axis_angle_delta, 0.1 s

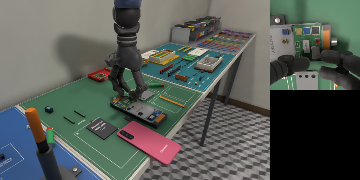R 738 22 33, 0 0 -100, 94 34 0, 15, tips 0 -20 159, 15 18 160, -15 18 160. Base. Camera 246 230 349, 79 -38 -49, -43 -90 1

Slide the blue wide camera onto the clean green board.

position: -1.5 0.7 0.4; rotation: -0.10 -0.02 0.99 4.0; gripper: 1.0; thumb: 0.0 0.3 -0.1; index: 0.0 -0.1 0.0; middle: 0.0 -0.2 -0.1
